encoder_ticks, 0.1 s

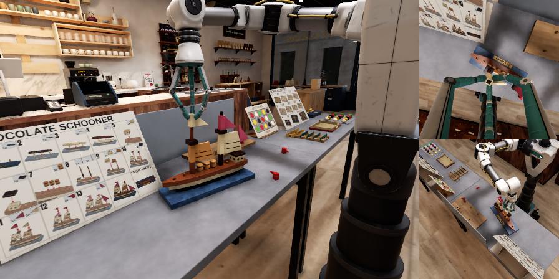R joints 104 12 -97 87 -77 85 -1, 467 109 265, 0 3 -100, -26 -96 -3, 16, tips 0 -14 198, 13 8 198, -12 7 199. Torso joints 383. Base. Camera -13 535 386, 66 -69 -30, -73 -68 -3
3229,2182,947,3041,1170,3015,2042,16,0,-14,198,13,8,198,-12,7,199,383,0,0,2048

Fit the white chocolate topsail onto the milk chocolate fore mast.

3228,2182,947,3040,1170,3015,2042,1,0,-10,197,-2,3,193,3,3,194,383,0,0,2048
